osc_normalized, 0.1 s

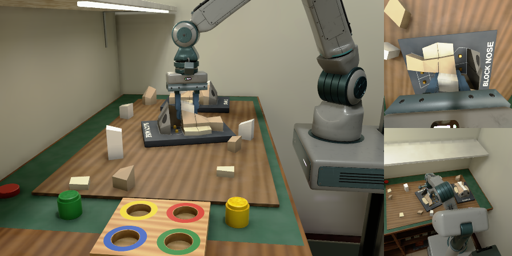R 515 134 69, 0 0 -100, 95 31 0, 37. Base. Camera 372 1103 334, 13 -95 -30, -99 -13 0

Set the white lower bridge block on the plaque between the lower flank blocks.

[-0.001, -0.002, -0.021, 0.000, 0.000, 0.000, 1.00, 0.000, 0.000, 0.000]
